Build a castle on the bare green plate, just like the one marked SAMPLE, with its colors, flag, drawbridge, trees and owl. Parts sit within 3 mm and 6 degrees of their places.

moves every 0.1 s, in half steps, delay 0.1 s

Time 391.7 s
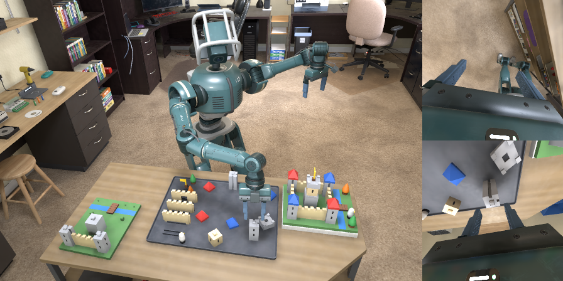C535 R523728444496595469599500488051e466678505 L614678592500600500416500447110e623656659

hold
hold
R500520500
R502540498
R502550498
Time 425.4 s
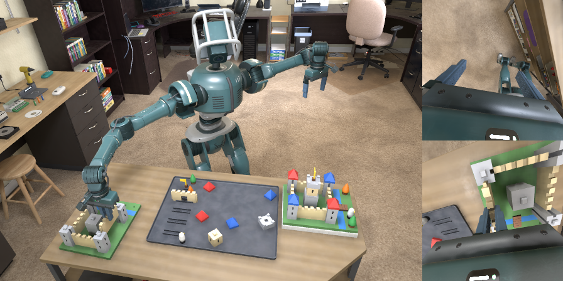C535 R386729454497600499404498527011e395675529 L614678592500600500416500447110e623656659

R500546500
R500536500
R500528500
R500518500
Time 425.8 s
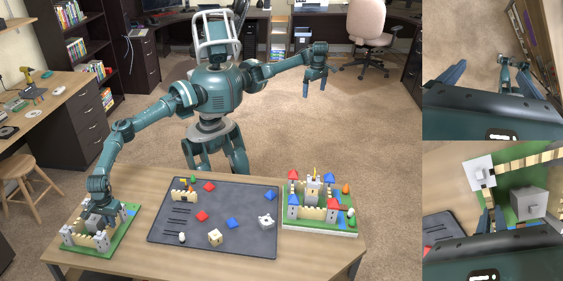C535 R386739454498600500404498527011e396677528 L614678592500600500416500447110e623656660

R500512500
hold
hold
hold
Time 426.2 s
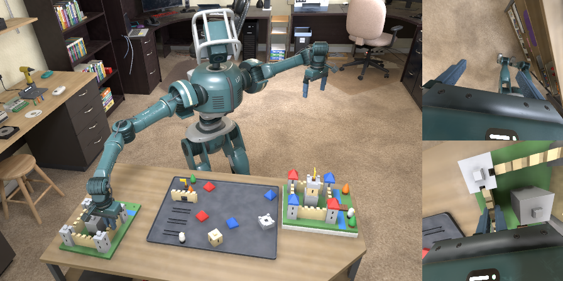C535 R386741454498600500404498527011e396677528 L614678592500600500416500447110e623656660

R500510500500500500510
R500508500
R500484500
R504450503
R521434516502498500500
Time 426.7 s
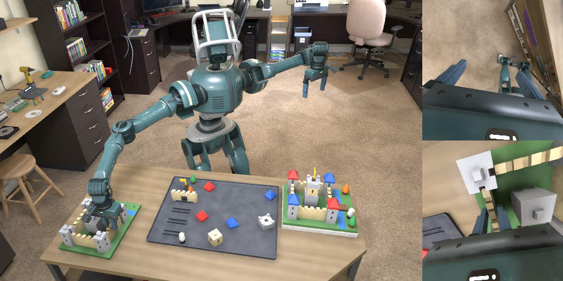C535 R386740454498600500404498527021e396677528 L614678592500600501416500447110e623656660

R543440531506496499500
R563452544509496498500
R577464555509496498521
R586484561511494496500
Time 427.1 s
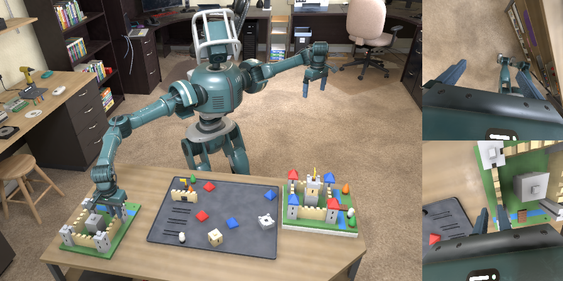C535 R394728460498600503403498525021e392673533 L614678592500600500416500447110e623656659

R590502564513494496500
R592512564513494496500
R592516564513494496500
R592516564513494496500
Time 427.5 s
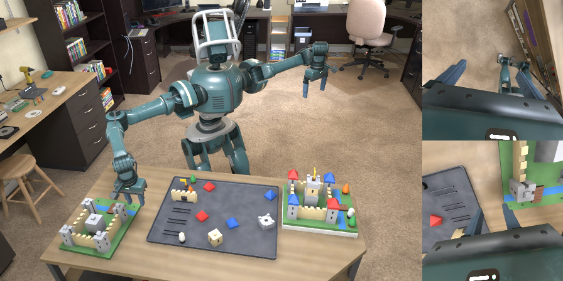C535 R412727473500600510402498521042e388670538 L614678592500600500416500447110e623656659

R592514564513494496500
R592514564511494496500
R592514564511494496500
R592514564513494498500
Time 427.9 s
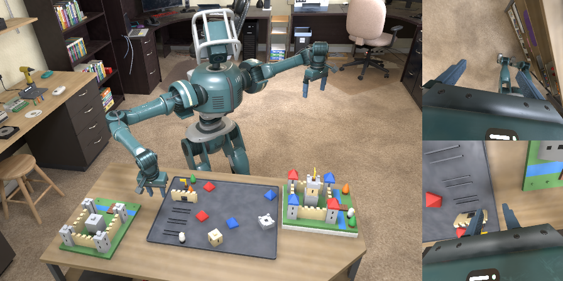C535 R432730486501598518401498516042e388670537 L614678592500600500416500447110e623656659

R590514564513494498500
R588514562511494498500
R583512556511494498500
R565512545509494498500
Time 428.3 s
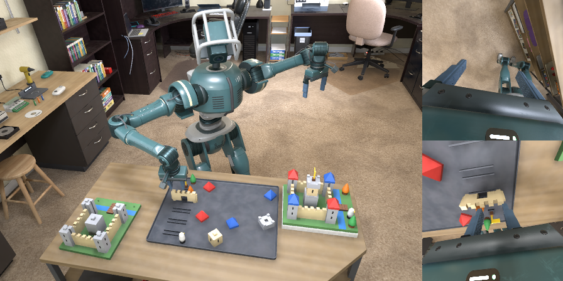C535 R451733499502597526401499512042e392674532 L614678592500600500416500447110e623656659

R545512531507496497500
R523508517
hold
hold
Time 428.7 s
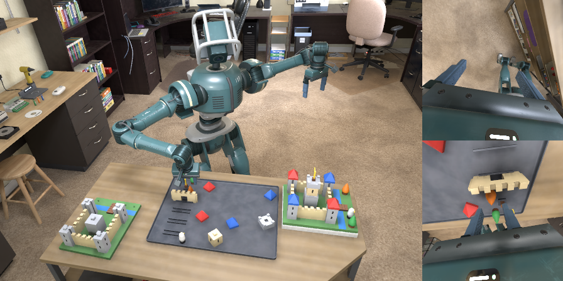C535 R461735507502595530400499509042e396678528 L614678592500600500416500447110e623656659

hold
R498518500
R498538500e503498496
R500552500e505502495
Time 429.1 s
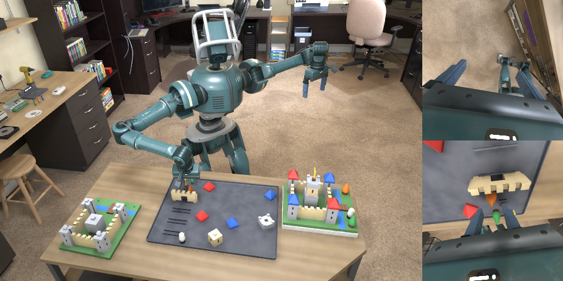C535 R461738507502595530400499509042e396678528 L614678592500600500416500447110e623656659

R502554498500500500500e507508493
R500550500e507514495
R500538500500502500494
R500524500
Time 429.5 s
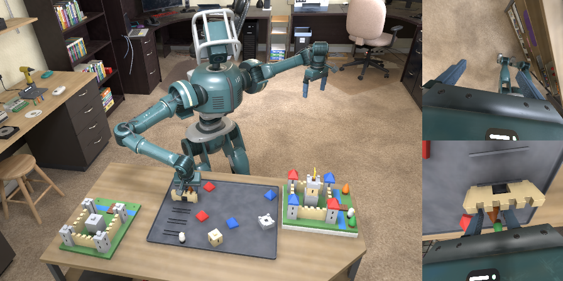C535 R461749507502595531400499509042e397680527 L614678592500600500416500446110e623656659

R500514500
hold
hold
R500498500500500500480
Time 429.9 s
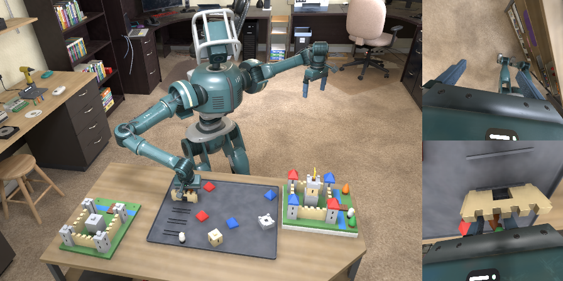C535 R461751507502595531400499510036e398681527 L614678592500600500415500447110e623656659

hold
R500500500
hold
R500496500
R496468499
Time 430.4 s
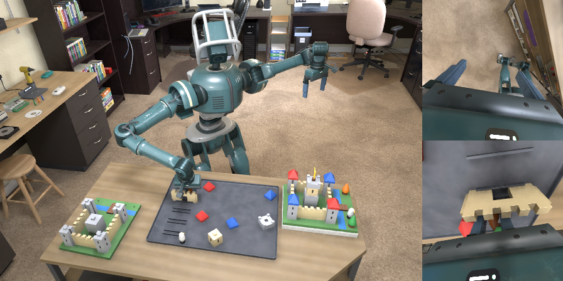C535 R461751507502595531400499510027e398681527 L614678592500600500416500447110e623656659

R488438500
R469418500
R449416499500502500500
R429440497502504500500
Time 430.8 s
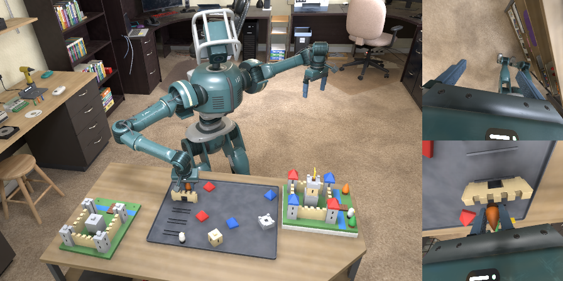C535 R458740506502595530401499510027e395677530 L614678592500600500416500447110e623656659

R413470496502504500500
R399494495502504500500
R389504495500506500500
R387510495500506500500
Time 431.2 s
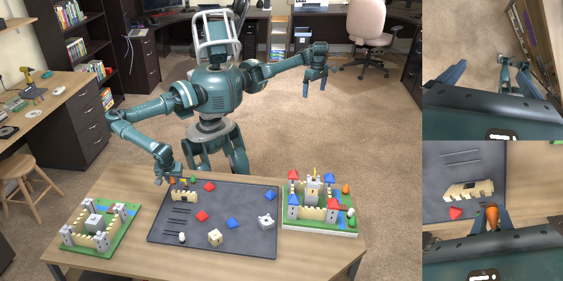C535 R440732506503595531401499513027e386668540 L614678592500600500416500447110e623656659

R387514495500506502500
R387516495500506502500
R385516492500506500500
R385516494500506500500e490488529
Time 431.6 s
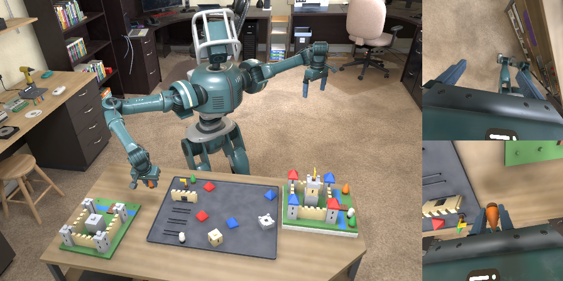C535 R417734505504595531402499517027e382661551 L614678592500600500416500447110e623656659

R387516495500506502500
R387514493498506502500
R387514495500506502500
R387516495500504502500
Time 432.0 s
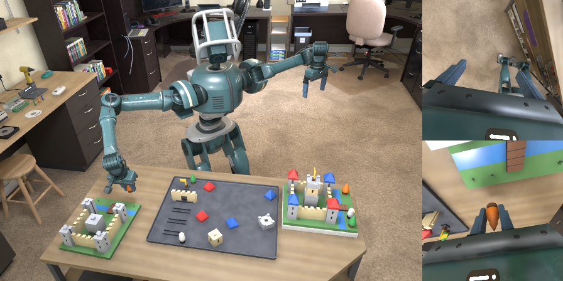C535 R392737503506595531402499522027e380658556 L614678592500600500416500447110e623656660

R387516493500504502500
R389516493500506502500
R400516493498506500500
R428522494
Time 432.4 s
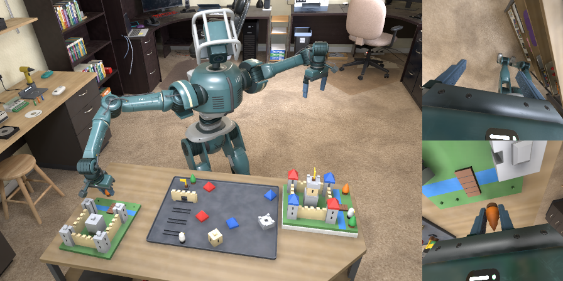C535 R368740502506595531403498526027e381660553 L614678592500600500416500447110e623656660

R458528496500502502500
R482520497
R496508499
hold
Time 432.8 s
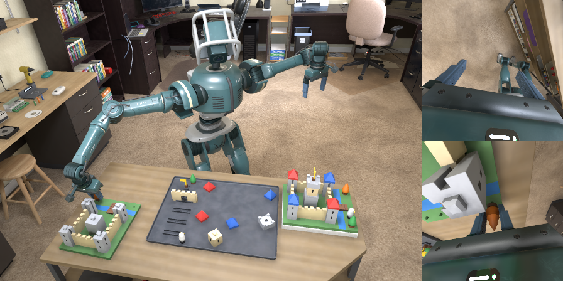C535 R357744502507595530404498527027e383664548 L614678592500600500416500447110e623656660

hold
hold
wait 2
R502500500
hold
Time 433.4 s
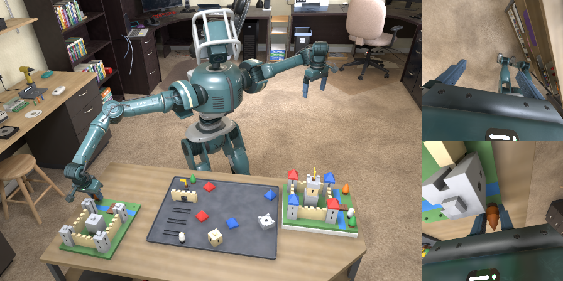C535 R357745502506595530404498527027e383664548 L614678592500600500416500447110e623656659

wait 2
R500502500
R498502502500498500500
R498504502
R498508500
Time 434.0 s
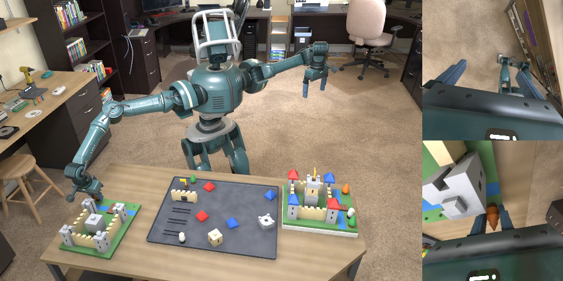C535 R357745502506595530404498527027e382664548 L614678592500600500415500447110e623656659

R500512500
R500512500
R500512500
R500510500
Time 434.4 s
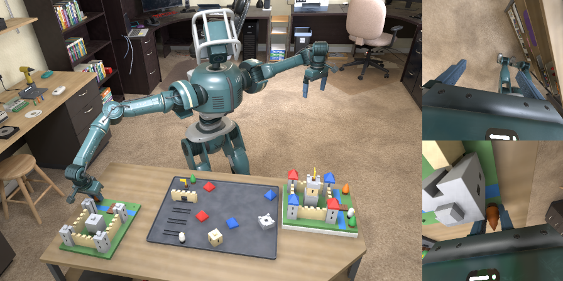C535 R357747502506595530404498527027e383665547 L614678592500600500415500447110e623656659

R500506500
R500506500
hold
hold
R500502500
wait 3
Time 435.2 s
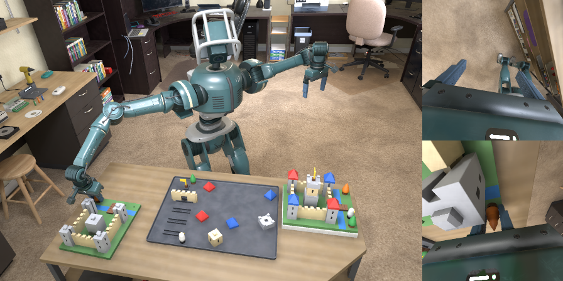C535 R357748502506595530404498527027e383665547 L614678592500600500416500447110e623656660

R500500500
hold
hold
hold
R500500500500500500510
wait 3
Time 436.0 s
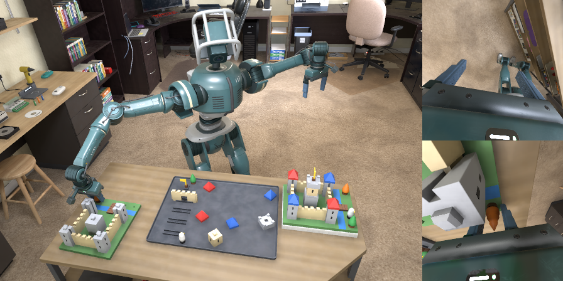C535 R357748502506595530404498527037e383665547 L614678592500600500416500447110e623656659

R500494500
R500470500
R500442502
R500420502500498498500
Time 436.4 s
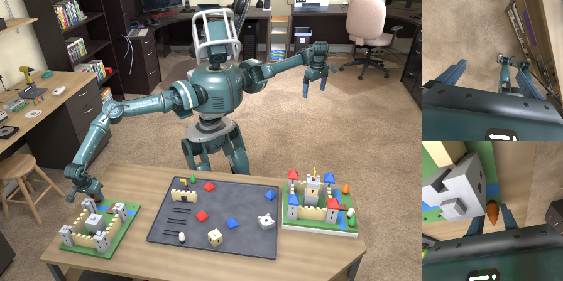C535 R357743502506595530404498527037e383664548 L614678592500600500416500447110e623656659

R508418501500494500500
R539444499498480500500
R572474497496466501489
R603496495492450500500
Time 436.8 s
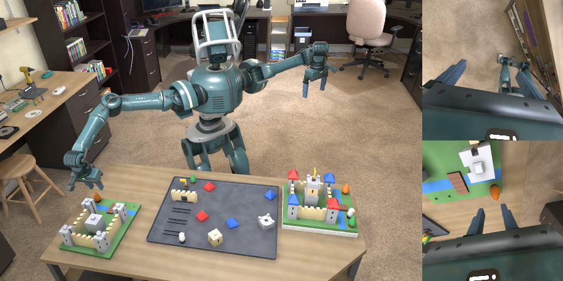C535 R362730502503596529401498517037e381658554 L614678592500600500416500447110e623656659

R621502494488440500500e493490527
R631504494488436498500e495500515
R634506493489436496500
R634508493489436494500
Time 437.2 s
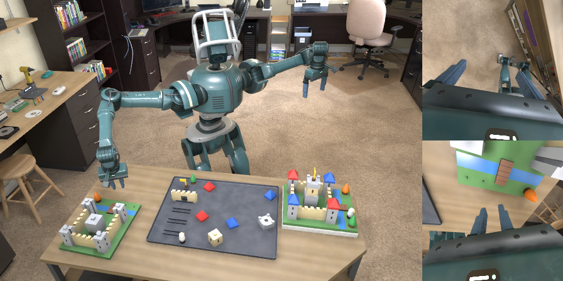C535 R388730501492597521403498474026e380655559 L614678592500600500416500447110e623656659

R636506491489436492500
R636504493490436490500
R638506494490436490500
R638506494492436490500
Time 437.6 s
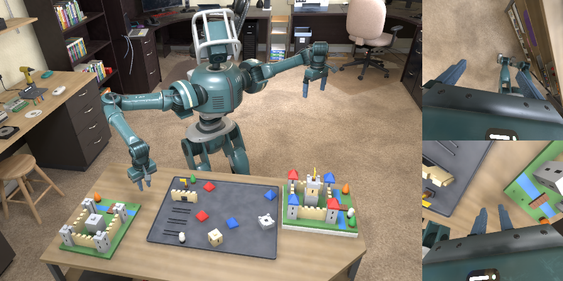C535 R417731499490599509426499433026e381657555 L614678592500600500416500447110e623656659

R636506493494436489500
R629506494494440489500
R615506493494446489500
R584512496498462491500
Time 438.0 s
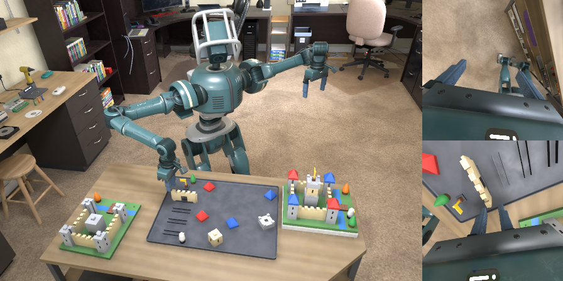C535 R445733497496600501463499407026e386667541 L614678592500600500416500447110e623656659

R551516498499476494500
R522514500
hold
R502500500
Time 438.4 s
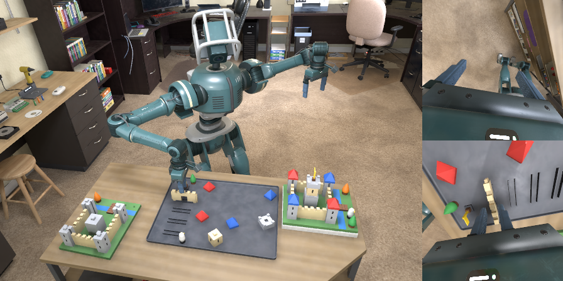C535 R454736497499600500477500403026e391673534 L614678592500600500415500447110e623656659

R500500500500500500500
R500502500
R500516498
R502528498
R502534498
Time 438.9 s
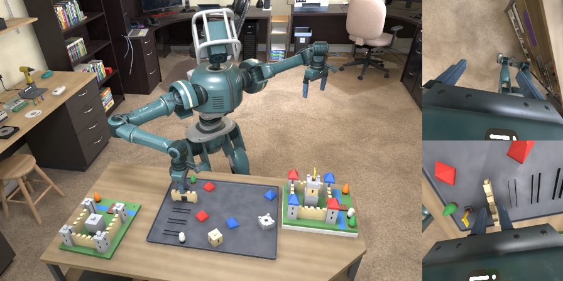C535 R454738497499600500478500403026e391673534 L614678592500600500416500447110e623656659

R502532500498500500495
R500524500
R500512500
hold
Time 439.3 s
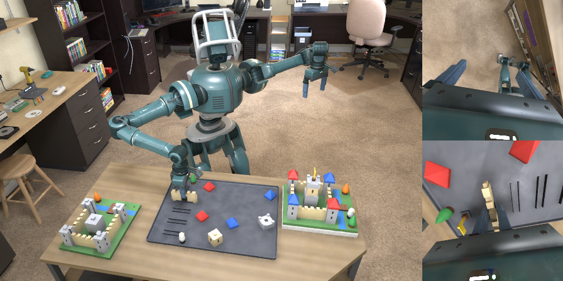C535 R455743497499600499478499403021e391675533 L614678592500600500416500447110e623656659

R500502500
R500500500500500500480
hold
hold
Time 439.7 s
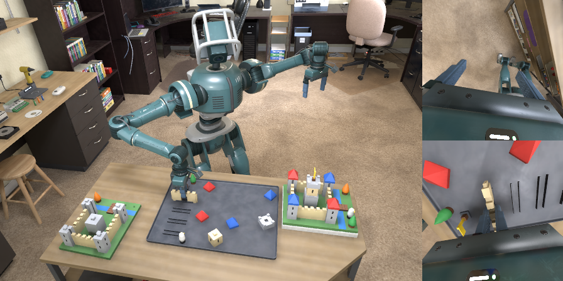C535 R455744497499600499478499403012e391675533 L614678592500600500416500447110e623656659

R500500500
R498494500
R494474499
R484456497
R457454490
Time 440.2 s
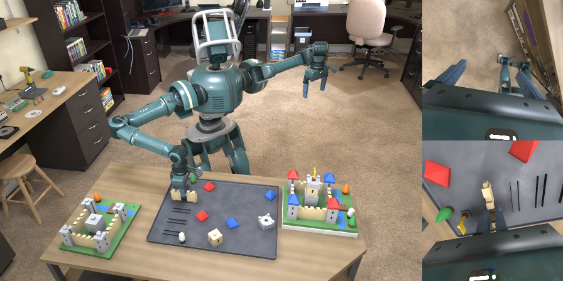C535 R454742497499600499478499403011e391674534 L614678592500600500416500447110e623656659

R428462482
R409466477502502500500
R403468475e475464548
R401468475e477472548
